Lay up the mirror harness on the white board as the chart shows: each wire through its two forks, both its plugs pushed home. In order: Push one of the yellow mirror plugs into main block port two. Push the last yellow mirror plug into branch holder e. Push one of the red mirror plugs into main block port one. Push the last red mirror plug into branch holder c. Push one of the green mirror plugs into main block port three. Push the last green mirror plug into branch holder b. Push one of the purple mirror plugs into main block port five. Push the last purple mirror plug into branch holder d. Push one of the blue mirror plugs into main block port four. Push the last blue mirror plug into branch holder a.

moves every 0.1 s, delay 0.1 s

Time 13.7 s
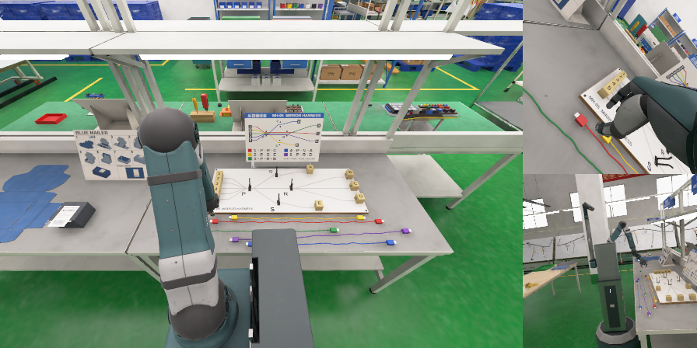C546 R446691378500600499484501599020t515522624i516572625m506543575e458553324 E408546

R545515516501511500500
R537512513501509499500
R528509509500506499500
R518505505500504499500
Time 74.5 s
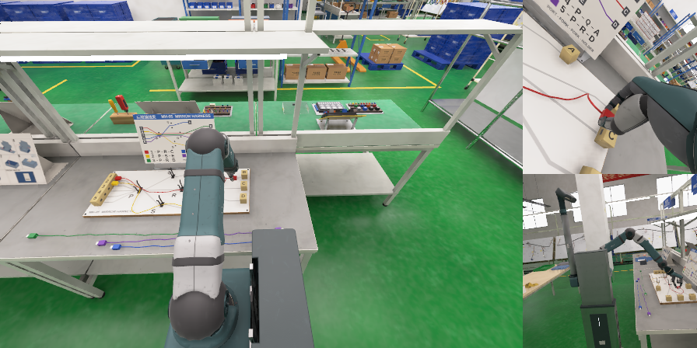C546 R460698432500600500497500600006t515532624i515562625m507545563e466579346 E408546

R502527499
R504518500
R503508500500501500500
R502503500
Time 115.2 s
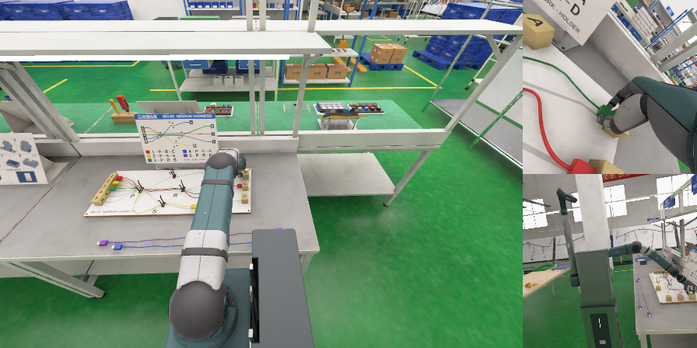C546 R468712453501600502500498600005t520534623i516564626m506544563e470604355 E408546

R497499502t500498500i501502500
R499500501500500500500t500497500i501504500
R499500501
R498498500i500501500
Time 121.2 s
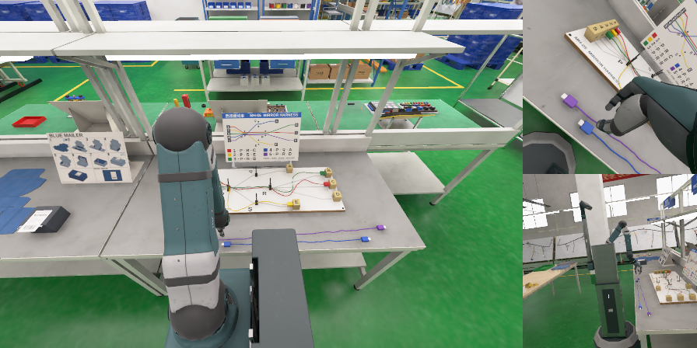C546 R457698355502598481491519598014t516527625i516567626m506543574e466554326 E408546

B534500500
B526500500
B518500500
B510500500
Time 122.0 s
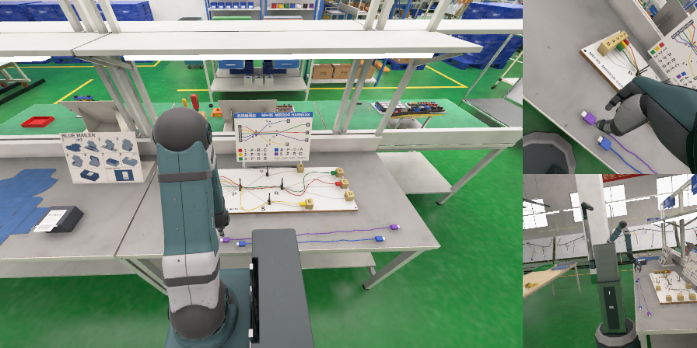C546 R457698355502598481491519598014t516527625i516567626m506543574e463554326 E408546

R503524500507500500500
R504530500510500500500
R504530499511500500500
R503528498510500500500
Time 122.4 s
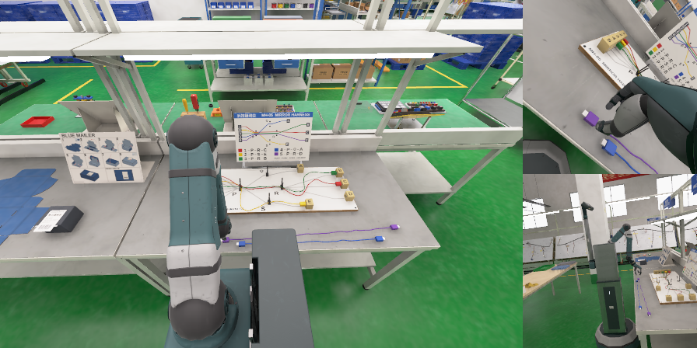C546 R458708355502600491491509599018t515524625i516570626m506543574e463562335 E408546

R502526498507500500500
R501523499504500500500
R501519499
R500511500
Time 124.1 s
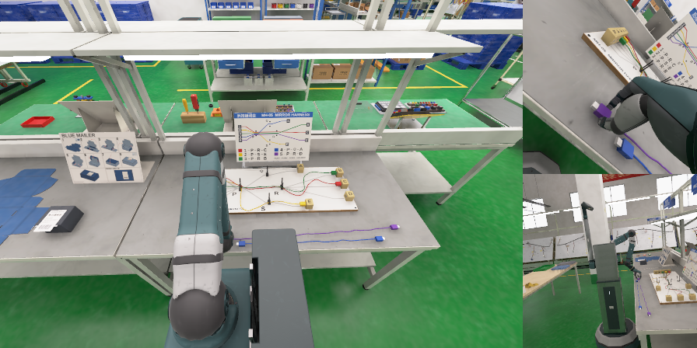C546 R459720355502600500491500600006t516533624i515563625m506544571e463581347 E408546

Rt504535483m500500497
Rm500500497
hold
R500498500m500500497
R500486502
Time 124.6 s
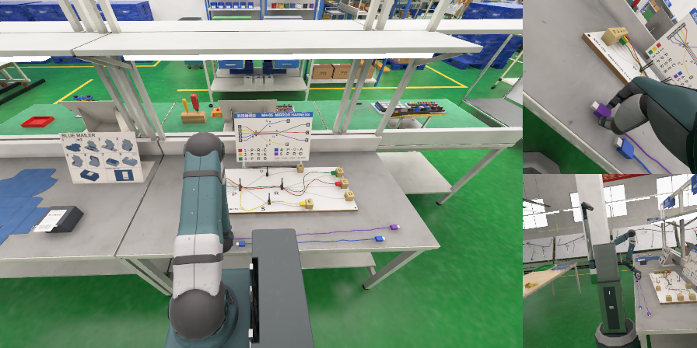C546 R459720355502600500491500600006t515533624i516563625m506544567e463581347 E408546

R500473505m500500497
R500467517500501500500
R499466530
R499468538500501501500m500501499
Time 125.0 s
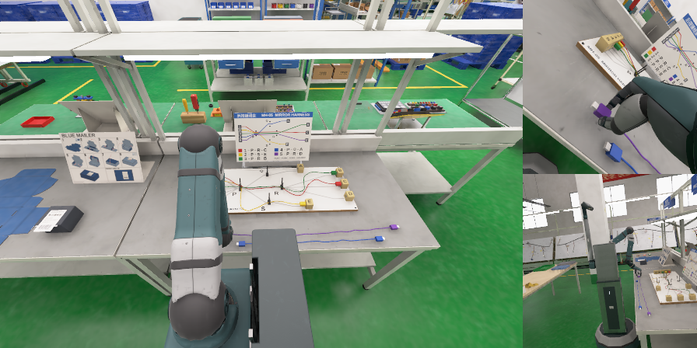C546 R459711358502600500491500600006t515533624i516563625m507544564e464571341 E408546

R499471540500501501500
R500476536500501501500
R500481529500501500500
R500489517
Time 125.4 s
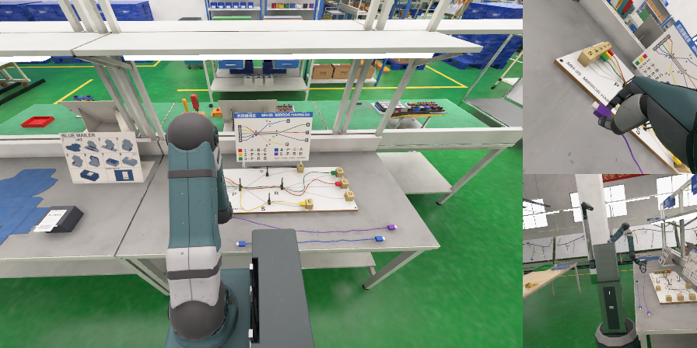C546 R459699374501600500493500600006t515533624i516563625m507545563e465559332 E408546

R500496506
R500499501
hold
B502500500
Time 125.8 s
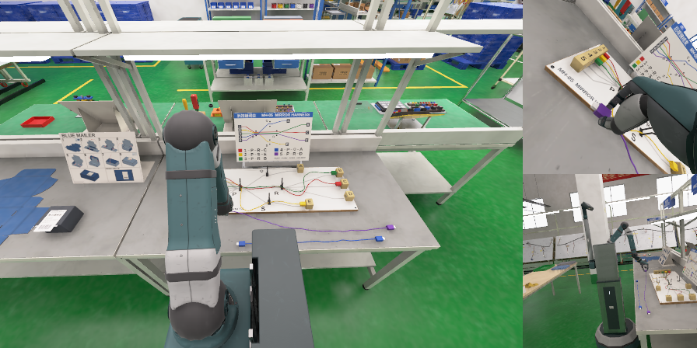C546 R459696378501600500493500600006t515533624i516563625m507545563e465557330 E408546

B510500500
B524500499
B540500499
B550500499
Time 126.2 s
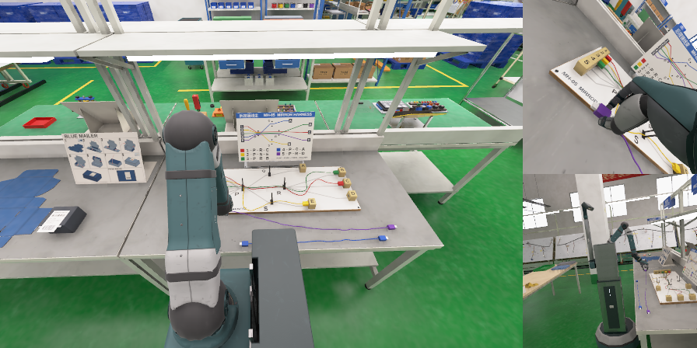C546 R458696378501600500493500600006t515533624i516563625m507545563e466557330 E408546

R498500500 B551500499
B545500499
B533500499
B516500500
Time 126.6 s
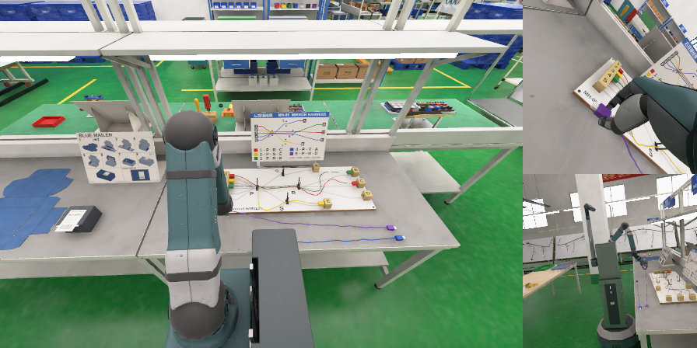C546 R459696378501600500493500600006t515533624i516563625m507545563e467557330 E408546

hold
hold
hold
R498500500500500500500
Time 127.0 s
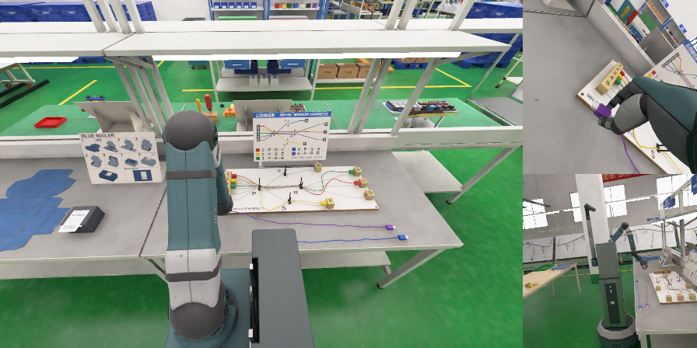C546 R458696378501600500493500600006t515533624i516563625m507545563e464557330 E408546

hold
R501500500
hold
hold
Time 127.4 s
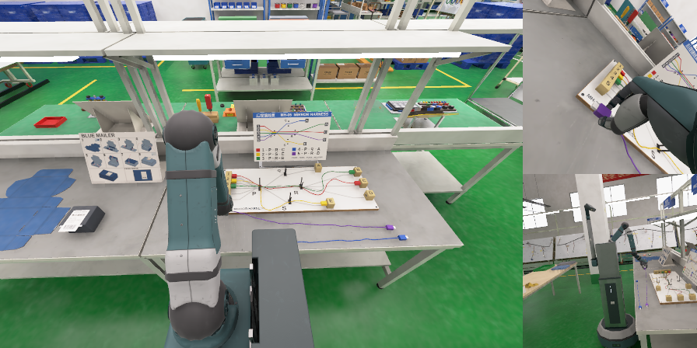C546 R459696378501600500494500600006t515533624i516563625m507545563e465557330 E408546

hold
hold
R507500512500502500500
R514500526500503500500
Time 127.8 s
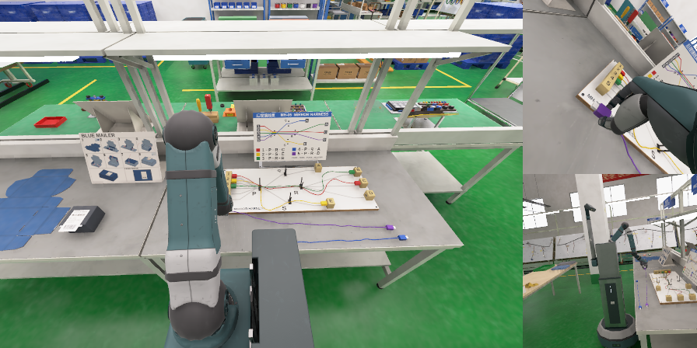C546 R459696378501600500494500600006t515533624i516563625m507545563e465557330 E408546

R521500538500504499500
R525500544500505499500
R526500547501505499500
R527500548501505499500
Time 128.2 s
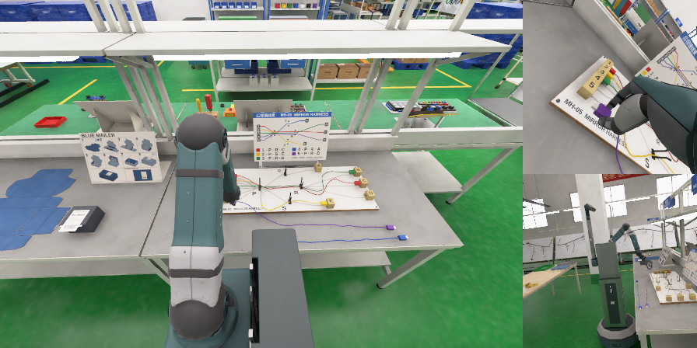C546 R467696395501600500500500600006t515533624i516563625m507545563e469561333 E408546

R528500548501505499500
R527500548501504499500
R527500547501503499500
R526501546501503499500
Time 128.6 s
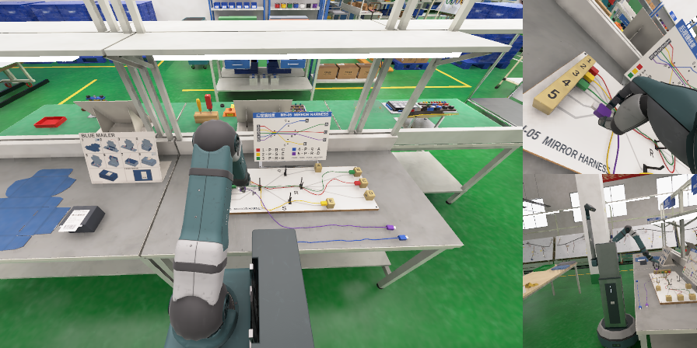C546 R478696415502600500506500600006t515533624i516563625m507545563e474568339 E408546

R523502541501503499500
R520505534
R512514523
R504523512
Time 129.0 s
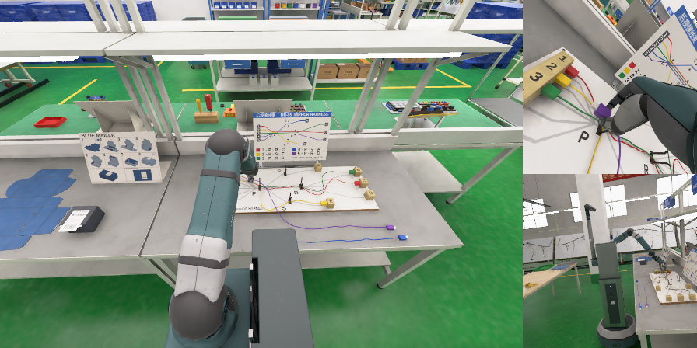C546 R487698431503600500510500600006t515533624i516563625m507545563e478577345 E408546

R496525499
R489520488501499500500
R480510475500497500500
R474503465500496500500
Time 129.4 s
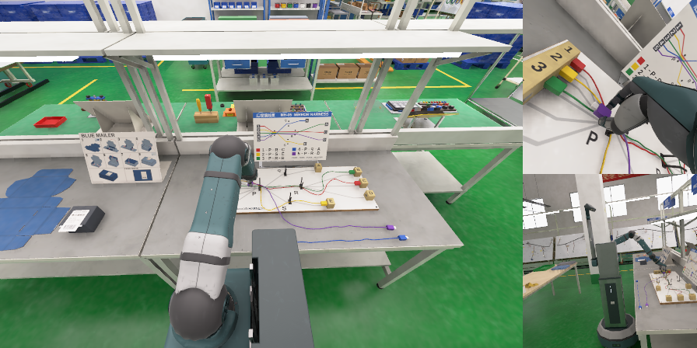C546 R485707430503600501508499600006t515533624i516563625m507545563e478584348 E408546

R472500461500495500500
R472501463500495500500
R474506473500495500500
R476511484500496500500
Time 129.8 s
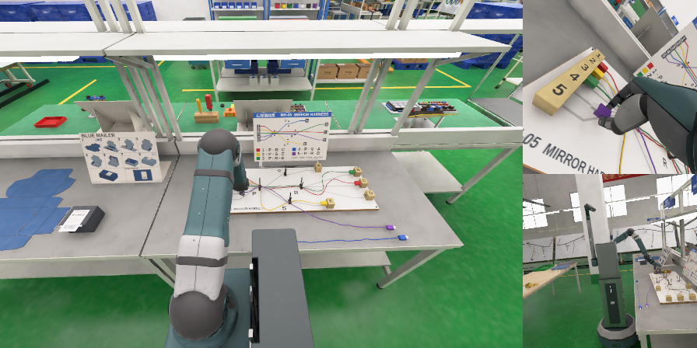C546 R473708415504600501501498600006t515533624i516563625m507545563e473577345 E408546

R480511493499497500500
R484508497499497500500
R491504499
hold
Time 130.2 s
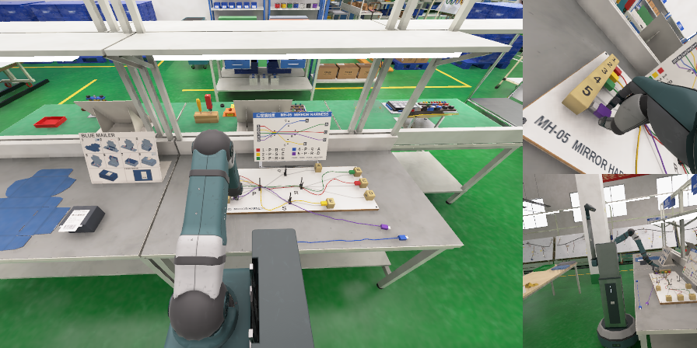C546 R466712412503600501496499600006t515533624i516563625m507545563e469579346 E408546

hold
hold
Rt506534483
hold
R499499501500500500500
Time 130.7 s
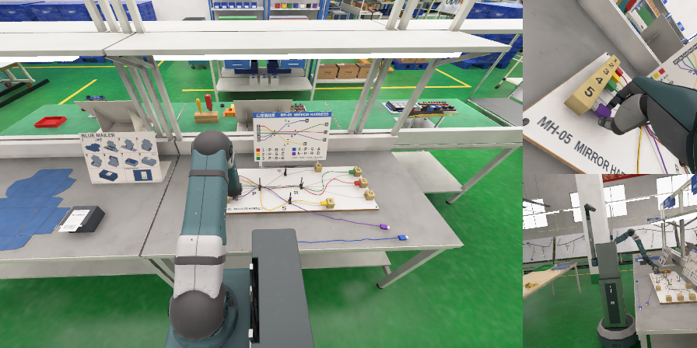C546 R466712412503600501496499600006t515533624i516563625m507545563e469579346 E408546

R498499501
R497500501
R496500500500499500500
R495500500
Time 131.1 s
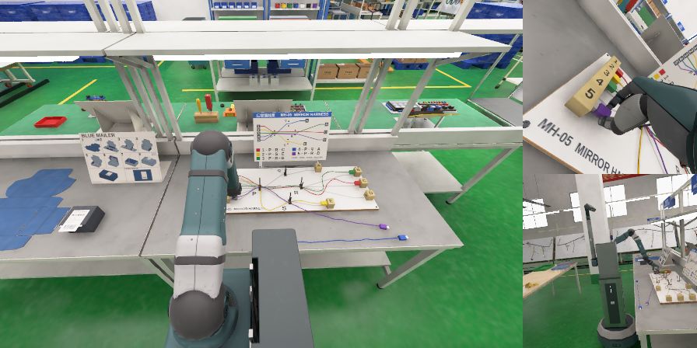C546 R465712412503600501496499600006t516533624i516563625m507545563e468579346 E408546

R495499500500499500500
hold
hold
hold
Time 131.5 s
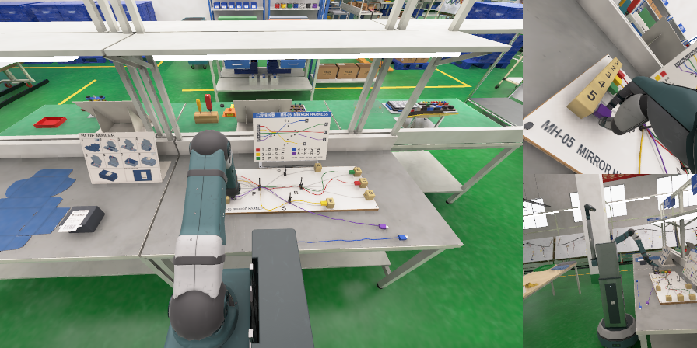C546 R463712412503600501495499600006t514533624i516563625m507545563e467579346 E408546

R496501497500499500500
R493501495
R492501494500499500500
R490502494500498500500
R488502494
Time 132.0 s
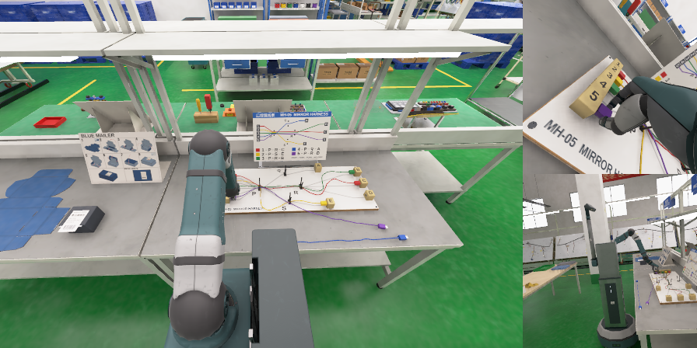C546 R462712411503600502494499600006t514534623i515564625m507545563e466579346 E408546

R486502493499498500500t506534483
R488502494499498500500
R488502493499498500500
R489501493
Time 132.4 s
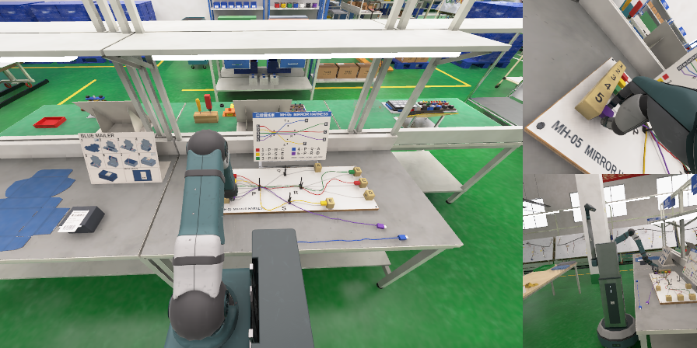C546 R460712410503600502492498600005t511536623i515566626m507545563e465579346 E408546

Rt509531485
hold
hold
R498499500499500500500t505516494i504478493
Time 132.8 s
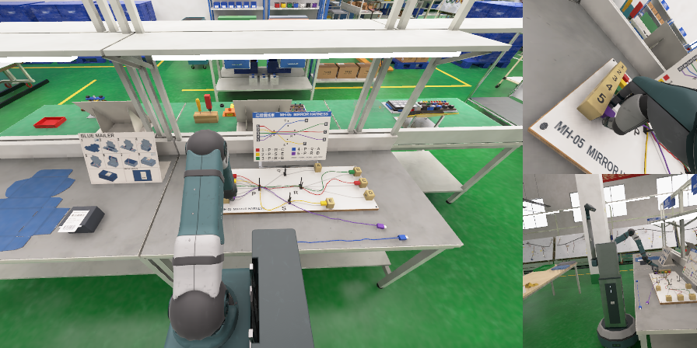C546 R459712410503600502492498600004t509537622i515567626m507545563e464579346 E408546

R504498505499501499500t501500500i500499500
R504498505t500498500i500502500
R502498504t499498499i499505500
R501499503500500500500t499499499
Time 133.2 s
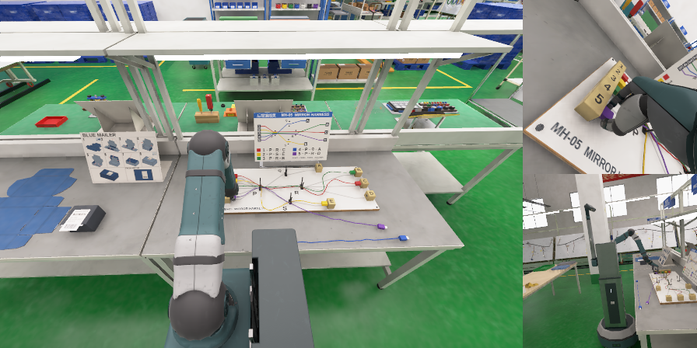C546 R461712411504600501493499600009t510532623i515568626m507545563e466579347 E408546

R501498501i500501500
R501490500500501501500t499502499
R501479500t499503499i500499500
R503468497499502501500
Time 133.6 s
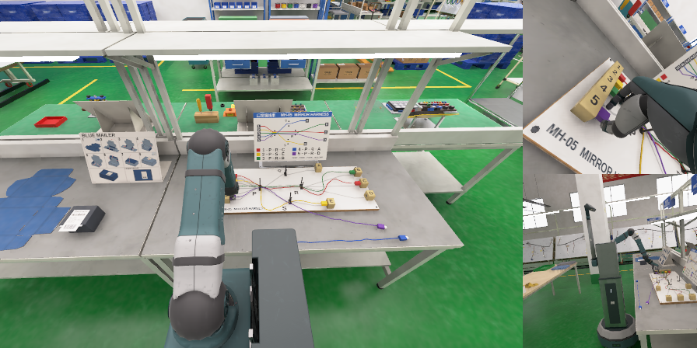C546 R462709412503600501494499600012t509531622i515570626m507545563e466578346 E408546

R508464491499504502500t502498501i500499500m500499504
R518470481499506502500t504496502i500498500m500500506
R528482472499507501500t505496502i501498499
R534492465500508500500t504497501i501498499m500500502
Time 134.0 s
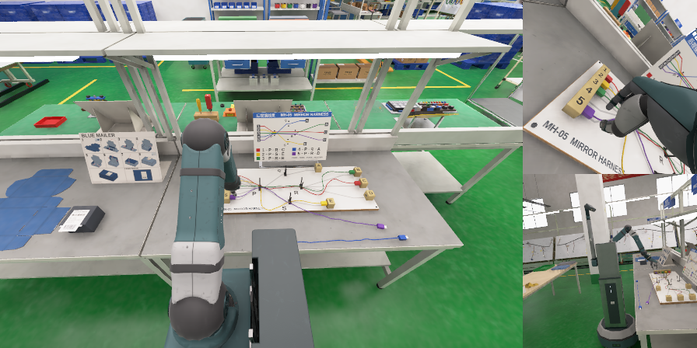C546 R467696406501600500500500600013t512529623i515569626m507544567e469566338 E408546

R534499460500508500500m500500502
R530503455499508500500i500499500m500500502
R525504452499507500500m500500502
R521505451500506500500m500500502
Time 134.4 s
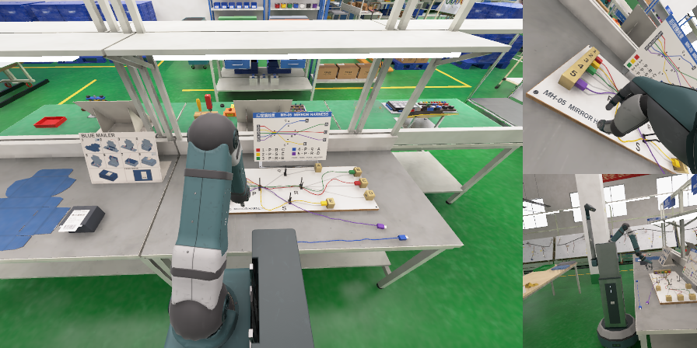C546 R479696389500600500512500599014t515527624i515567625m507544570e475560332 E408546

R517505453500506500500m500500502
R514505459499505500500m500500502
R511504467499504500500m500500502
R507502481
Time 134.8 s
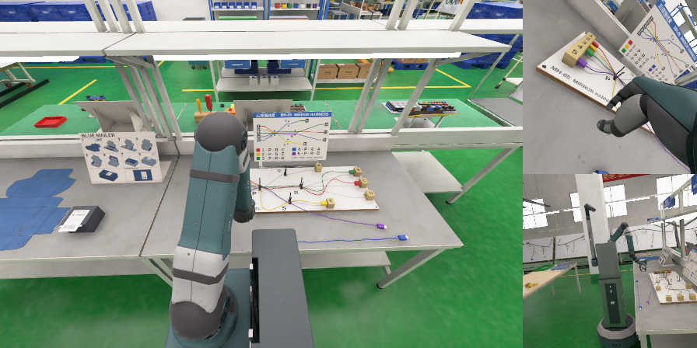C546 R485698371501600500520500598014t515527624i515567625m507544572e480558329 E408546

R504501493500501500500m499500502
hold
hold
hold
B496500500
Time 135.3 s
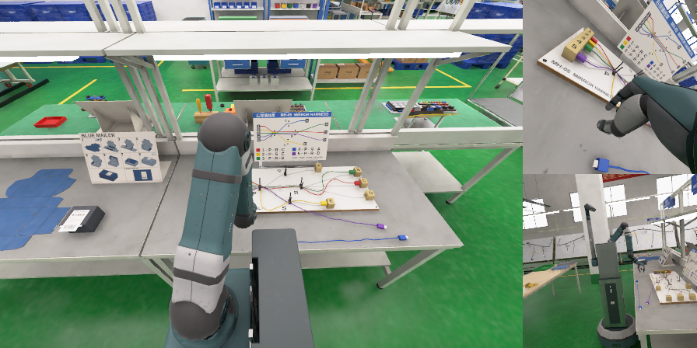C546 R487698368501600500521500598013t515527624i515567625m506544574e481558329 E408546

B490500500
B483500500
B475500501
B468500501
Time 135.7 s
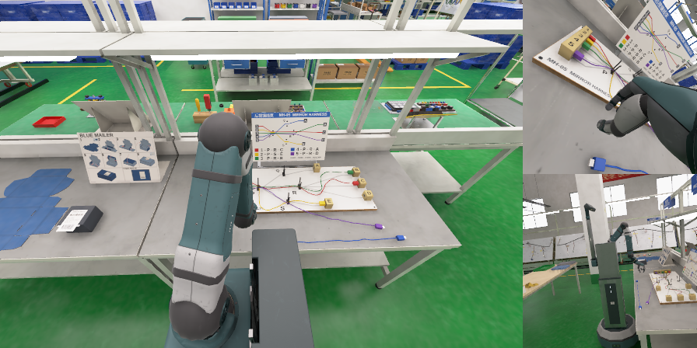C546 R487698368501600500521500598013t515527624i515567625m506544574e482558329 E408546

B461500501
B455500501
B449500502
B444500502
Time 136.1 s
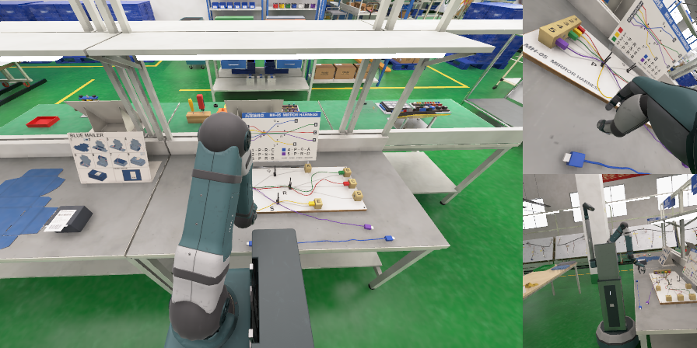C546 R487698368501600500521500598013t515527624i515567625m506544574e482558329 E408546

B439500502
B435500501
B432500501
B429500502
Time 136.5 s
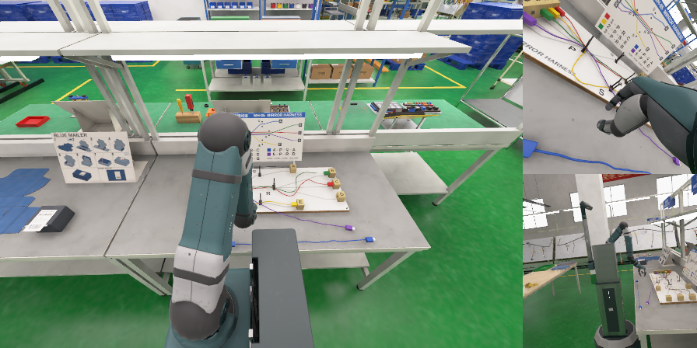C546 R487698368501600500521500598013t515527624i515567625m506544574e482558329 E408546

B426500502
B425500502
B425500502
B425500502
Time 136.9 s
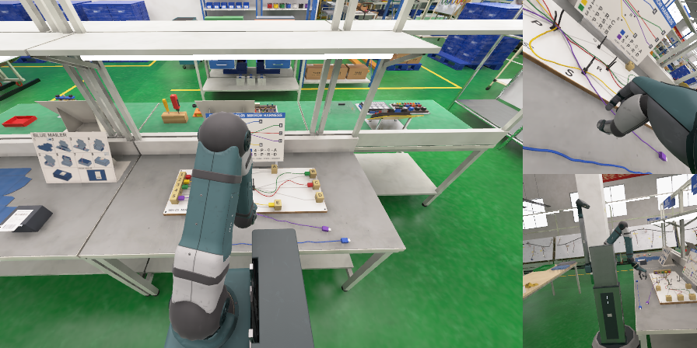C546 R487698368501600500521500598013t515527624i515567625m506544574e481558329 E408546

B425500502
B428500502
B430500502
B433500502
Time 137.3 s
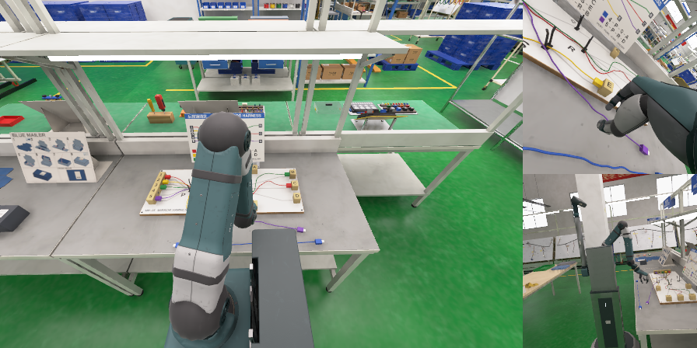C546 R486698368501600500521500598013t515527624i515567625m506544574e481558329 E408546

B437500502
B442500501
B446500501
B452500501
